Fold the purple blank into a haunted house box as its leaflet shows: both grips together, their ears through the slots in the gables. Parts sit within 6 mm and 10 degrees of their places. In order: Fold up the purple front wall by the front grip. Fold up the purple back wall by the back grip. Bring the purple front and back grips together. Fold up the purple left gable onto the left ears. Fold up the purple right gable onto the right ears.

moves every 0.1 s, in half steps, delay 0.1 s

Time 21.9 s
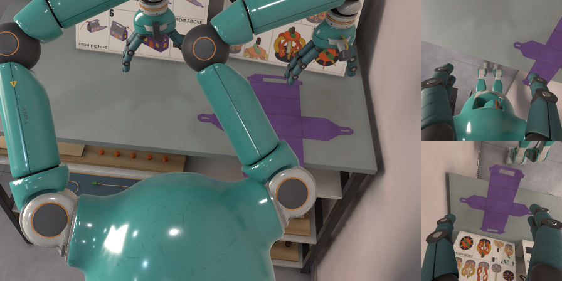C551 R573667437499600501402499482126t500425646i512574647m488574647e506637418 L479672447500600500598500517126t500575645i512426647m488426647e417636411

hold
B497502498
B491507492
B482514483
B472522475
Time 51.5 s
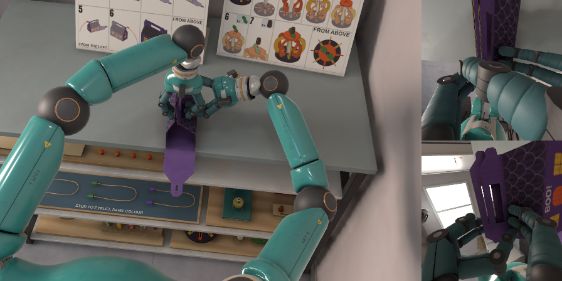C551 R495702447410540515538591485056t500463645i512536647m488536647e572710375 L492708438491600501599509492026t500522645i512478647m488479647e441654389

R500504500499500497500t500517497i500486498m500487498 L504502500
R506504499502500508500t500516497i500487498m500487498 L507502500t500497500i500503500m500502500
R507506497501500513500 Lt500496499i500504499m500504499
R506508499500502514500t500505500i500495500m500495500 L503502499t500495499i500505499m500505499
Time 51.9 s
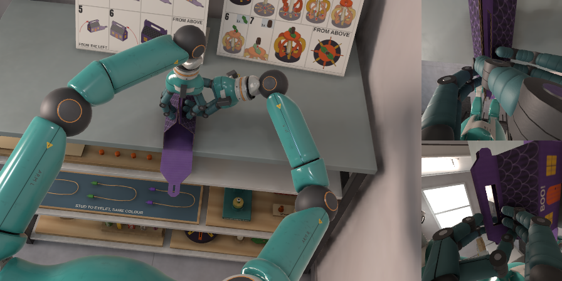C551 R496703447408537515535592485027t500479643i512522644m488524645e573712374 L493708438491600501599509492023t500520645i512480647m488481647e442655389

R503506499501502513500t500500501i500500501m500499501 L503502499t500495499i500505499m500505499
R503506499502500511500t500495502i500505502m500504502 L504504500t500496499i500505499m500505499
Rt500492502i500508502m500506502 L504502500t500502501i500500501m500499500
Rt500492501m500507501 Lm500497500
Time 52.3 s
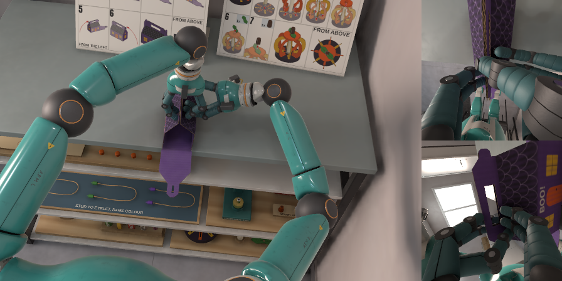C551 R497704447406530516528595486035t500473645i512526646m488525646e573715372 L494709438491600501599509492016t500517645i512483646m488484646e443656389

Rt500494501m500506501 Li500498501m500496501
Rt500497501m500506501 Lm500498501
Rm500505501
Rm500505501
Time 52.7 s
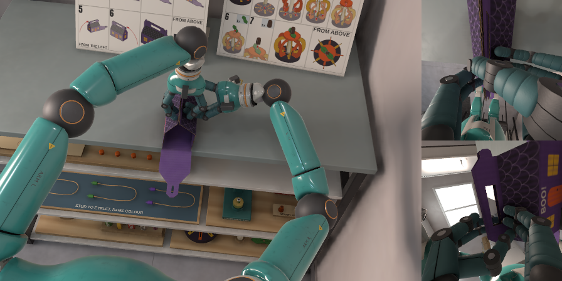C551 R497704447406530516528595486042t500469646i512529647m488528646e573715372 L494709438491600501599509492021t500519645i512481647m488481647e443656389

Rt500501500
Li500500499
hold
hold
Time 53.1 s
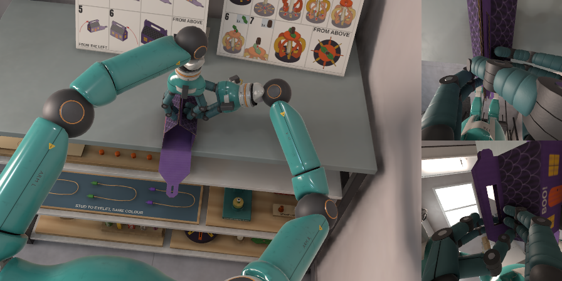C551 R497704447406530516528595486042t500470646i512529647m488529647e573715372 L494709438491600501599509492021t500519645i512480646m488481647e443656389

hold
Li500501500m500501499
Lt500495500i500499500m500506499
L497500501
L494500501t500499500i500501500m500501500
L494500501t500498498i500504499m500502499
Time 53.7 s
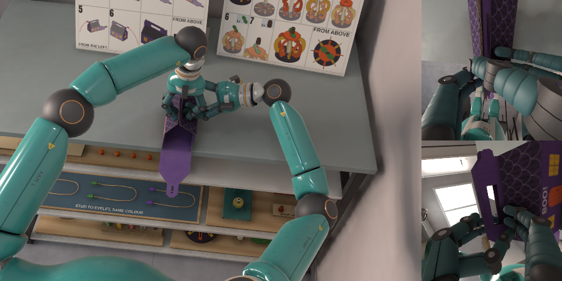C551 R497704447406530516528595486042t500470646i512529647m488530647e573715372 L493709438491600501599509492016t500515645i512480646m488484647e442655389

R502502501500502500500 Lt500498498m500502499
R507500500500504500500 L497502501t500496499i500505499m500504499
R519498500500506500500t500499500i500501500
R533498500501510503500m500503500 L499502502t500498500
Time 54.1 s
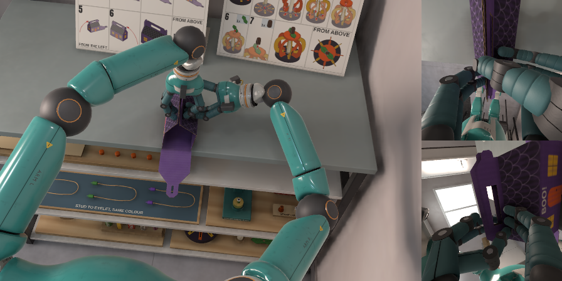C551 R498704447406531517528595485043t500470646i512529647m488531647e575716371 L493709438491600501599509492011t500513644i512484646m488486646e441655390

R548500500504512505500t500497500i500504500m500503500 L499504502t500498500i500502500
R558506495507514507500m500501500 Li500502500m500502500
R561512490511514509500t500494500i500506500m500503500 L497506501
R559516486512510510500 L497508501t500498499i500502500m500502500
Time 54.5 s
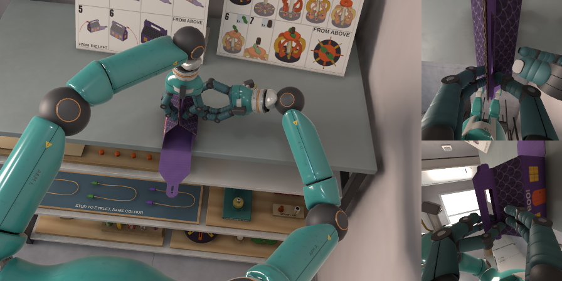C551 R510705446408525529522597487049t500467646i512532647m488533647e582720363 L492709439491600501599509492008t500512644i512486645m488487646e441655390

R550516485511508509500t500495500i500505500m500504500 L496510500t500497499m500502500
R536514485510504507500 L493514500
R521508490507502504500 L491514499i500501500
L488514500i500501500m500502500
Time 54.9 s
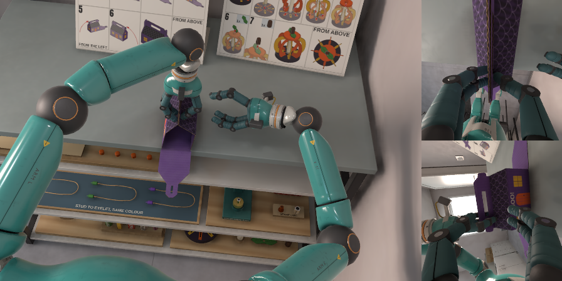C551 R518707444408518534517598493057t500462646i512537647m488537647e586725355 L491710439492600501599508492006t500511644i512487645m488488646e439655390

Ri500501500 L488516500
L488516500
R500502500 L490514501
hold
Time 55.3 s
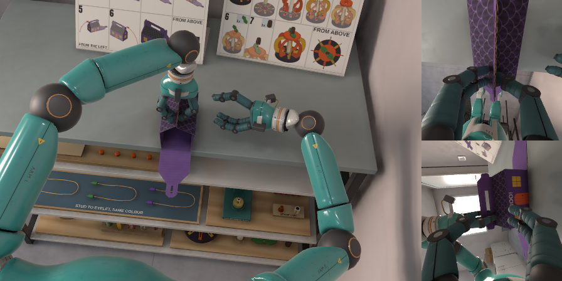C551 R519707443408518534516598494058t500462646i512537647m488537647e586725355 L489712439492600501599509493008t500513645i512487646m488488646e436654391

hold
hold
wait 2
R501502503
hold
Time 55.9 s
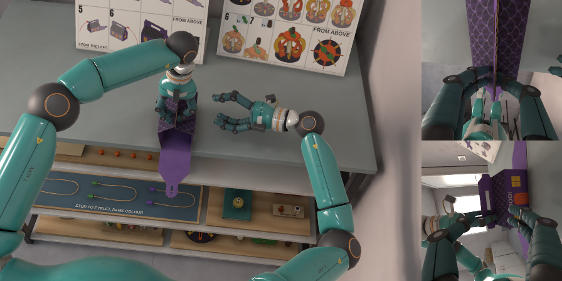C551 R519708443408518534516598494058t500462646i512537647m488537647e586725355 L489712439491600501599509493008t500513645i512487646m488488646e436654391

hold
R499500502
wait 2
L500512500
L500516500
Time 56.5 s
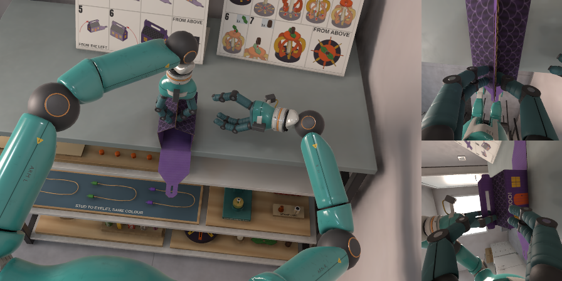C551 R519708444408518534516598494058t500462646i512537647m488537647e586725355 L489713439491600501599509492008t500513645i512487646m488488646e436654391

L500520500
L500522500
L503522499i500502499m500503499
L503520499t500494498i500503499m500504499
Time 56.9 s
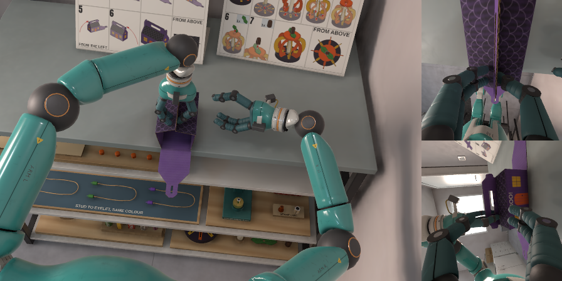C551 R519708444408518534516598494058t500462646i512537647m488537647e586725355 L489715439491600501599509492009t500513645i512487646m488487646e435655392

Li500503499m500505498
L500510500t500493497i500503499m500506498
hold
L502506501t500493497i500503499m500507498
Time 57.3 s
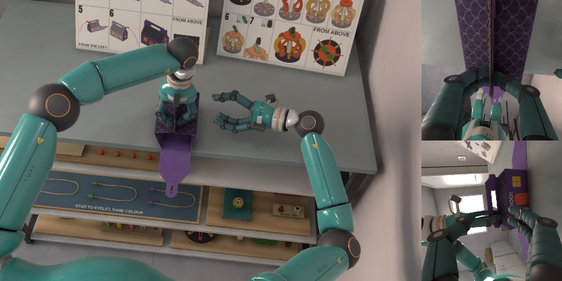C551 R519708444408518534516598494058t500462646i512537647m488537647e586725355 L489716439491600501599509492003t500510643i512490645m488489645e435655392

Lt500494497i500503499e505496496
Lt500493497i500504499m500506498
Lt500493497i500505498m500505498
Lt500493497m500506498
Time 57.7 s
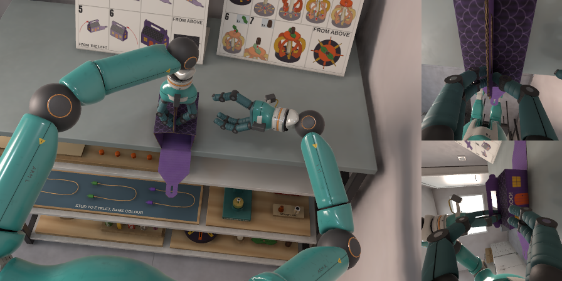C551 R519708444408518534516598494058t500462646i512537647m488537647e586725355 L489716439491600501599509492000t500508643i512491644m488492644e436655392

Lt500492497i500507498
L500504500t500491496m500506498
Lt500490496i500508497m500507498
L500496500t500489495i500509496m500508497
L501488498i500510496m500509497
L503480499t500488494m500510496
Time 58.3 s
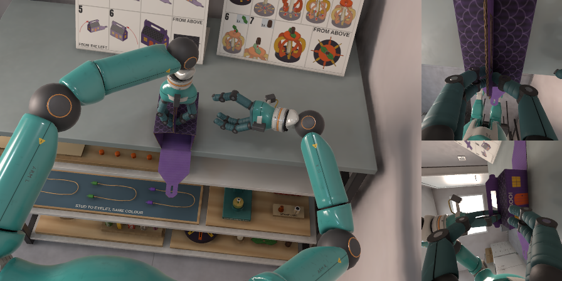C551 R519708444408518534516598494058t500462646i512537647m488537647e586725355 L489716439491600501599509492000t500507643i512491645m488492645e436654391

L503476499t500487494i500511495
L503476499t500486493i500512495m500511496
L503480499
L500488500
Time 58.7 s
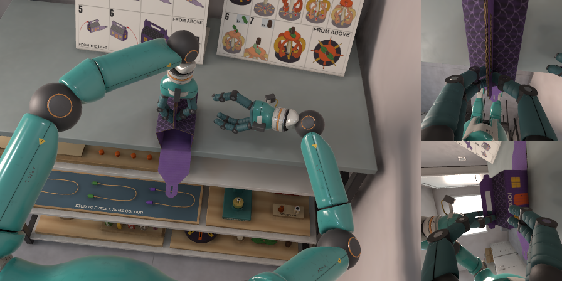C551 R519708444408518534516598494058t500462646i512537647m488537647e586725355 L490710438491600501599509492000t500506643i512491645m488492645e437653390

hold
hold
hold
L502496501500500504500
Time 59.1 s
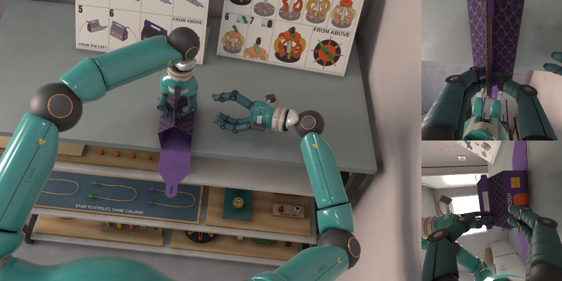C551 R519708444408518534516598494058t500462646i512537647m488537647e586725355 L489710438491600501599509492000t500507643i512492645m488492645e437653390

L502492501500500507500
L503492499500500507500
L500492500501500506500
L500494500
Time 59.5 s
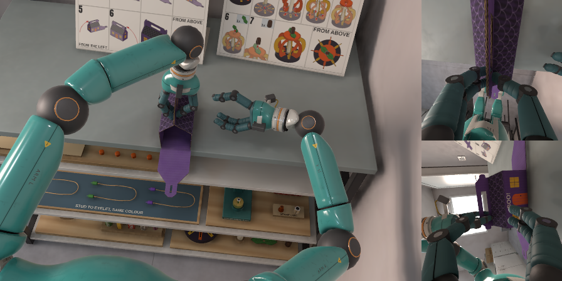C551 R519708444408518534516598494058t500462646i512537647m488537647e586725355 L490708438487599501599513492000t500507643i512492645m488492645e441654389

L500496500501500503500
hold
hold
hold
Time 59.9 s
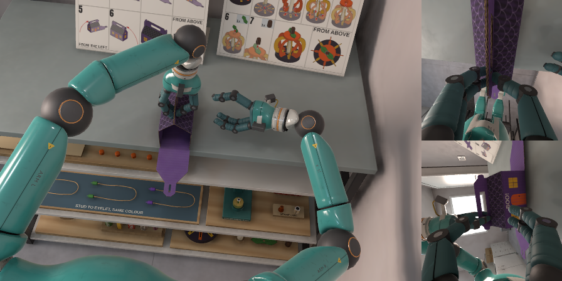C551 R519708444408518534516598494058t500462646i512537647m488537647e586725355 L490707439485599501599515492000t500507643i512492645m488492645e442654389

R485520469499498497500 L500502500
R470538435499496494500 L500504500
R465546422498496492500
R466544423498496492500 L500502500
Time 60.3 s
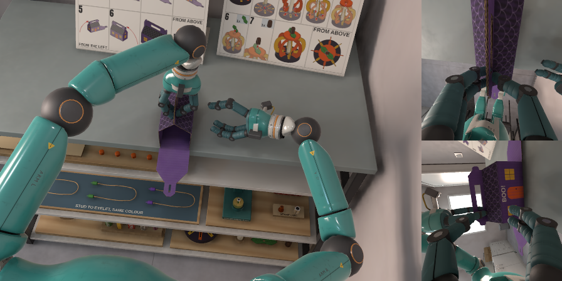C551 R514714433408522532520598493058t500462646i512537647m488537647e589728348 L490708438485599501599515492000t500507643i512492645m488492645e442654389

R465546425497496493500
R465546425497496493500 L500504500
R465546425497496493500
R461544427497496493500
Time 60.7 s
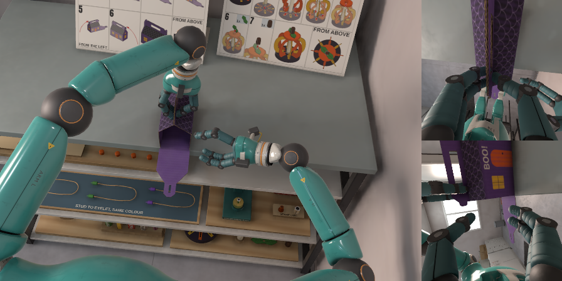C551 R507723419408527530525596492058t500462646i512537647m488537647e594730337 L490709439485599501599515492000t500507643i512492645m488492645e442655389

R456540436497496493500
R452532450
R445524467499498497500
R441514481
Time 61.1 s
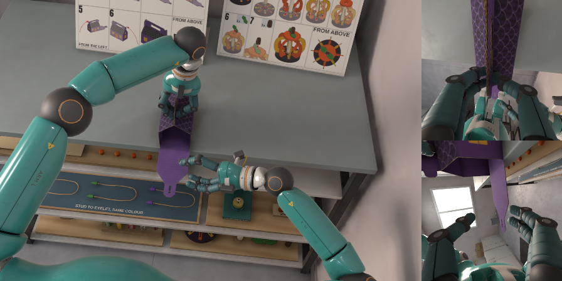C551 R496732406409531528530595491058t500462646i512537647m488537647e595732333 L490708438485599501599515492000t500507643i512492645m488492645e442655389

R444504490
R451494495
R471468500
R488442507503500499500
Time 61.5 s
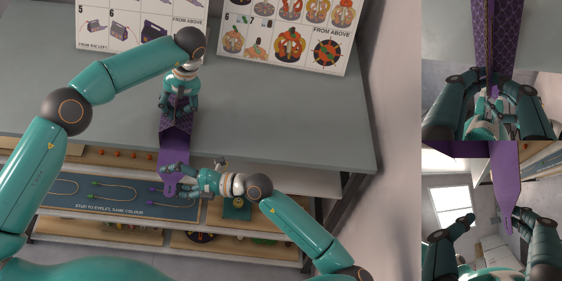C551 R486732404409531527530595491058t500462646i512537647m488537647e592731340 L490709439485599501599515492000t500507643i512492645m488492645e442655389

R500436512507500497500
R501442517509500497500 Lt500487494m500511495
R501448524511500498500
R501454532511500498500
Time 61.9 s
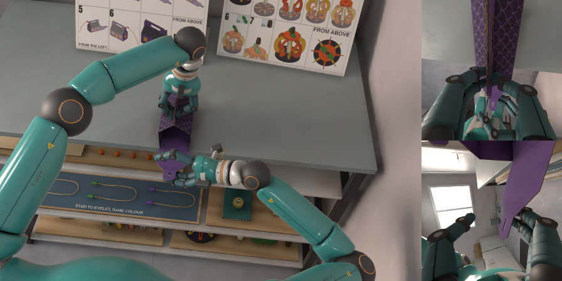C551 R485717408410531529532595497059t500462646i512538647m488537647e592725346 L490708438485599501599515492000t500507643i512492645m488492645e442655389

R502460537511500498500
R501464543512502496500
R501472546509502497500
R499480545507500497500
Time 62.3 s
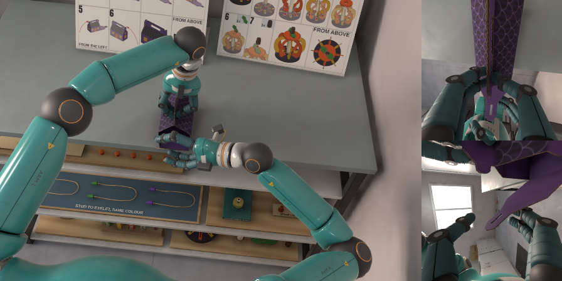C551 R486709417411531532534594504059t500462646i512538647m488537647e589722353 L490708438485599501599515492000t500507644i512492645m488492645e442655389

R500490529
R500496512
hold
R502500501
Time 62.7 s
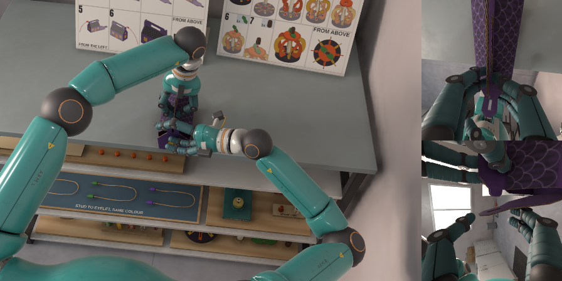C551 R486708421411531532535594506059t500462646i512538647m488537647e587721355 L490708438485599501599515492000t500507644i512492645m488492645e442655389

hold
hold
R500500507 L500498500
R500498512
R500498514 L500498500
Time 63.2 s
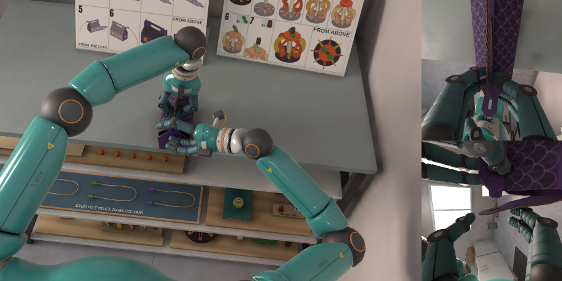C551 R486708422411531532535594506059t500462646i512538647m488537647e587721356 L490708439485599501599515492000t500507644i512492645m488492645e442655389

R500498514
R500500514
R500500512
R501500510
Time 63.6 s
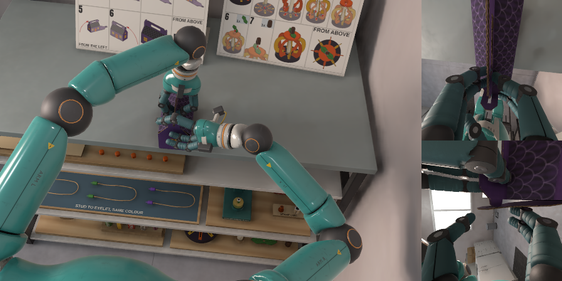C551 R486708425411531532534594506059t500462646i512538647m488537647e586722358 L490708439485599501599515492000t500507644i512492645m488492645e442654389

R502498508
R501498506
hold
hold
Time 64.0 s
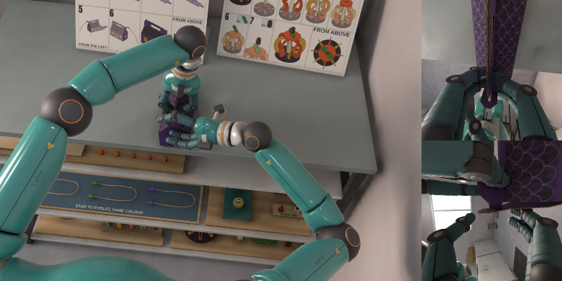C551 R486708426411531532534594505059t500462646i512539647m488537647e585722358 L490708439486599501599515492000t500507644i512492645m488492646e442654389

R503496499t500503499i500498499m500498499 Lt500482489i500515492m500515492
R502496497t500509498i500493499m500493499 Lt500481489i500516492m500516492
R502492497t500518496i500486498m500486497 Lt500480489i500517492m500517492
R504488498t500526493i500479496m500480496 Lt500480489m500517492
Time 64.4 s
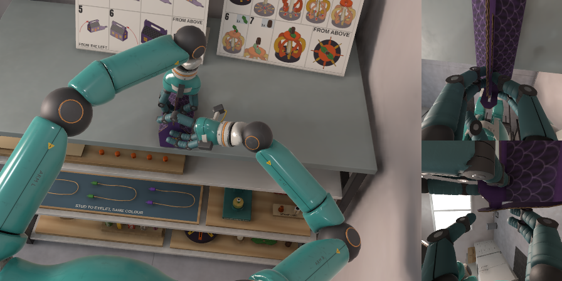C551 R486707425411531532534594505046t500470644i512534646m488531646e586721358 L490708439485599501599515492000t500506643i512492645m488492645e442654389

R503488499t500522494i500479496m500482496
R501490503t500488503i500504501m500508502 L500500500
R499494509i500512503 L500498500
R500498512i500517503
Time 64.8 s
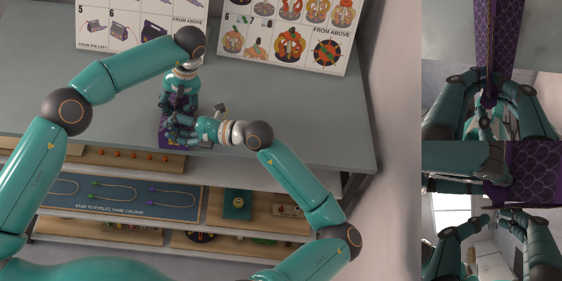C551 R487705426411531532534594505035t500474644i512527646m488526646e586720358 L490708439485599501599515492000t500506643i512492645m488492645e442655389

R501502510i500512502m500506501
R502504511i500510501
hold
R502504508i500509501
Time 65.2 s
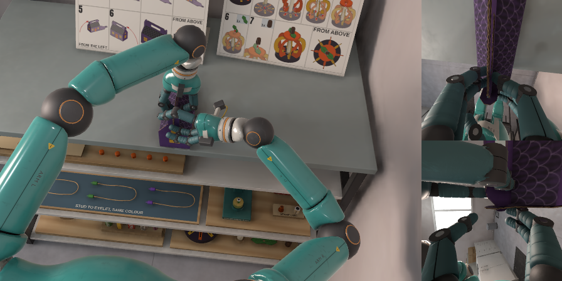C551 R486705427410531532534594505048t500466645i512531646m488532647e585720359 L490708439486599501599514492000t500506643i512492645m488492646e442655389

Ri500509501 L500500496
Ri500510501
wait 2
R513504492
R525506480501500498500t500496500i500515501m500505500 L499498497t500482489i500516492
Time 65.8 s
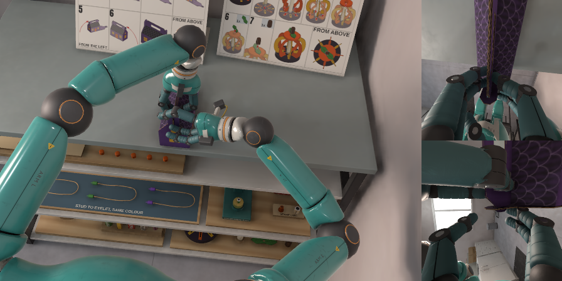C551 R487705426411531532534594505050t500466645i512535647m488532647e586720358 L490708439486599501599515492000t500506643i512492645m488492646e442654389

R534510481498496499500t500495500i500513500m500506500 L497484498500504500500
R538512493497494498500i500503500m500505500 L493466500500508500500
R545518508493492496500i500495499 L486452503498518499500t500482490i500515492m500516492
R550522518491490496500i500492499 L479446503497526501500
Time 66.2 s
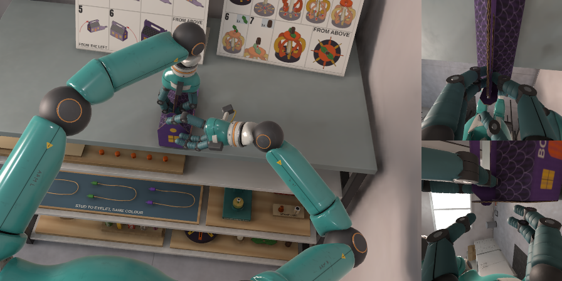C551 R494707424410533529536593505062t500462645i512545647m488537647e589721354 L489703438486599501598515488000t500506643i512492645m488492646e441652388

R553524525491490496500 L471450505497536501500
R552522527491488496500i500497500 L467460507497544501500
R550522525491488496500 L463476509497550501500
R552524527491490496500 L460492510496554502500
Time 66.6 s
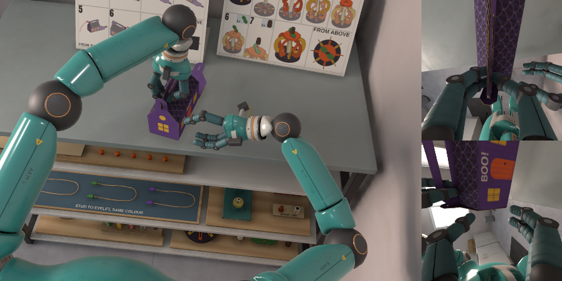C551 R507713429409537518538593501059t500462645i512538646m488537647e587721356 L481693440486599504589514456000t500506644i512492645m488492646e435647388

R549524527491490496500 L461500513494556501500
R546524528491490496500 L463500517496558502500
R537522531493492496500 L465502518497560501500e459490504
R529522536495496497500 L466502516499560502500
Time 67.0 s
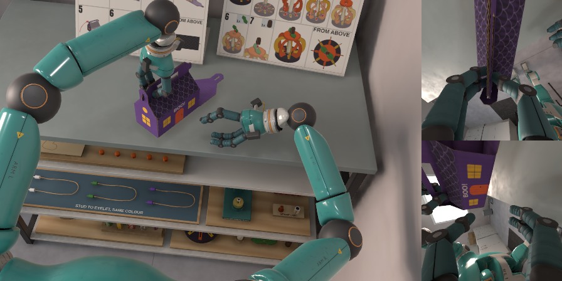C551 R517718435409540509540592498059t500462645i512538647m488537647e584719361 L473693443487599507562513422000t500506644i512492645m488492646e426645390

R517524537497498498500 L466500516500560500500
R507524540 L469502518500560500500
R504522545 L474502519500556500500
R503522543 L478502519500552500500
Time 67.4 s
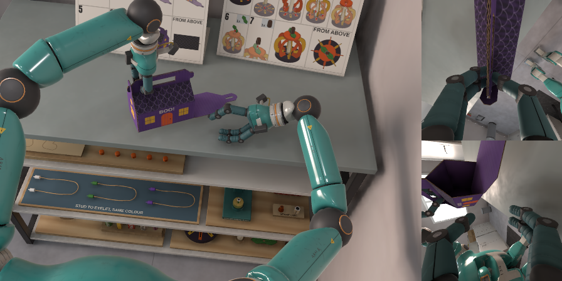C551 R519722443409540507540591497059t500462645i512538647m488537647e578717367 L467693447491599511528514405000t500506644i512492645m488492646e417645391

R501514524 L482500517500546500500
R501504510 L484502514500540500500
L489504510500530500500
L493506507500518500500
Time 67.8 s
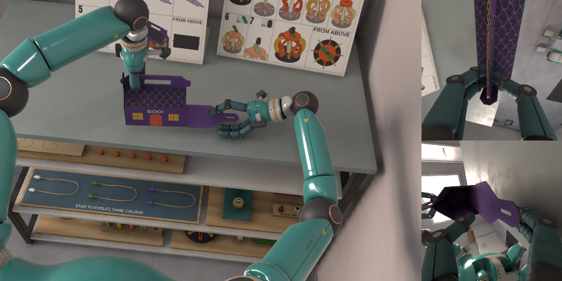C551 R520724448409540508540591497059t500462645i512538647m488537647e575716370 L464694450495599514495514401000t500506644i512492645m488492646e412647392

L498504503500510500500
L500502500
hold
hold
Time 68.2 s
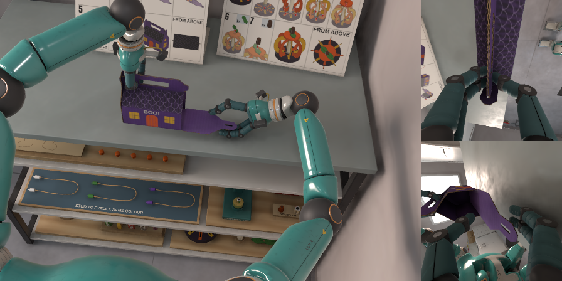C551 R520724447409541508541591497059t500462645i512538647m488537647e576716370 L463694451496599514489514402000t500506644i512492645m488492646e411647392

hold
hold
R497494498 L500522500
R494488498499498502500 L503542499499498497500
R491478499501498503500 L501550498500496496500
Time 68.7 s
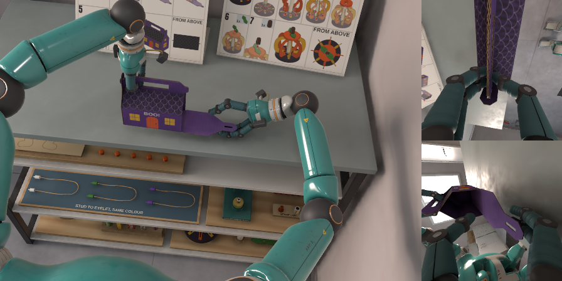C551 R519723447409540507540592497059t500462645i512538647m488537647e575716370 L463700451497599514490514401000t500506644i512492645m488492646e410649393

R488472500501500506500 L501544498e484508502
R484464499501500506500 L501536498502498497500
R479460503500500507500 L503526499
R472458503500500507500 L500516500
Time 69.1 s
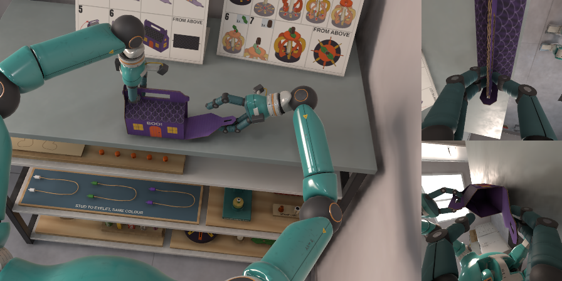C551 R515715448407536507536593497059t500462645i512538647m488538647e575715371 L464707450498599515492515401000t500506644i512492645m488492646e407651394

R465462503501500510500 L499510502
R463468502
R466476502501500506500
R477484502
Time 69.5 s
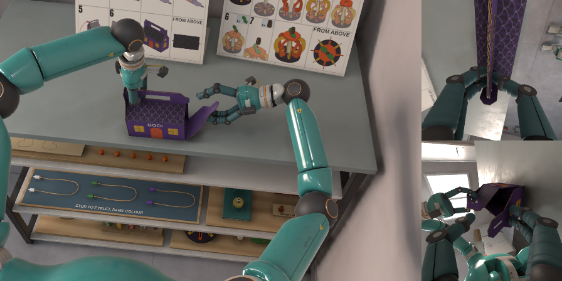C551 R508709448405532507532595498059t500462645i512538647m488538647e572714373 L464708450499599515492515401000t500506643i512492645m488492646e407651394

hold
R499498502
hold
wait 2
R486494500
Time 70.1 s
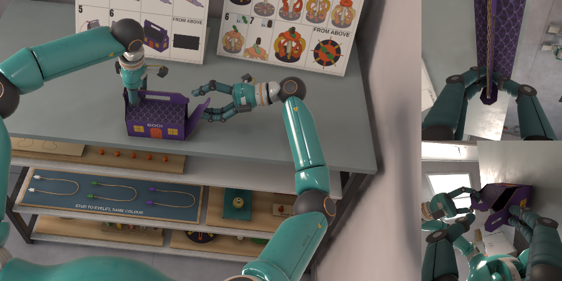C551 R507708448405531507531595498059t500462645i512538647m488538647e572714374 L464708451498599515492515401000t500506643i512492645m488492646e407651394

R470486502
R465484503
R467486503
R473492501
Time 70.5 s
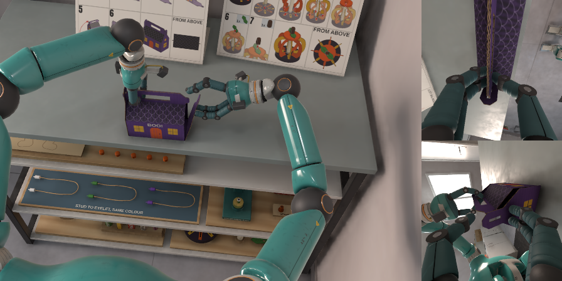C551 R501705449405531507531595498059t500462645i512538647m488538647e569713376 L463708451498599515492515401000t500506643i512492645m488492646e407651394

R480496501
R487500501
R489500502 Lt500483491i500514494
R490502501
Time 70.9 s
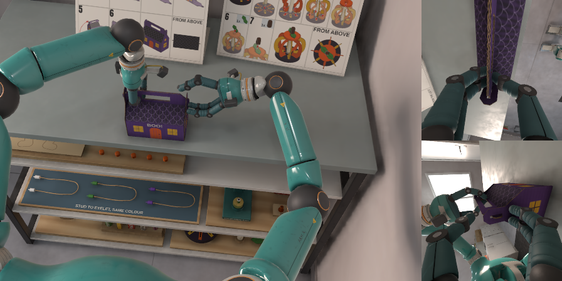C551 R497704449405531507531595498059t500462645i512538647m488538647e568713377 L463708451498599515492515401000t500506644i512492645m488492646e407651394

R488502500
hold
Ri500499500
R493502500
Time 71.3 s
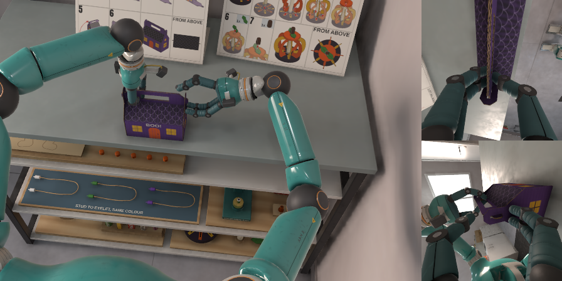C551 R497704449406532508532595498059t500462645i512538646m488538646e568713377 L463708451498599515492515401000t500506644i512492645m488492646e407651394

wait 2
R503502499
R514502500m500499501
R523502498
R524500499
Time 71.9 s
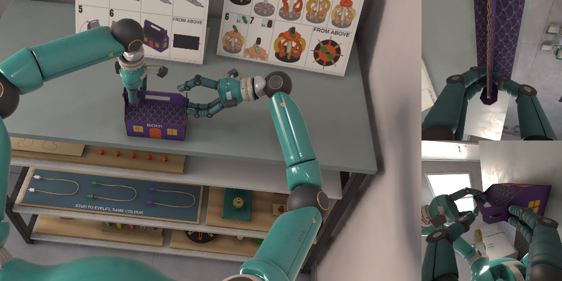C551 R499705449405531507531595498059t500462645i512537646m488538647e569713376 L463708451498599515492515401000t500506644i512492645m488492646e407651394

R516500498m500500499
hold
hold
Rm500501500
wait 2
R513488492 Lt500491496i500508497m500508497
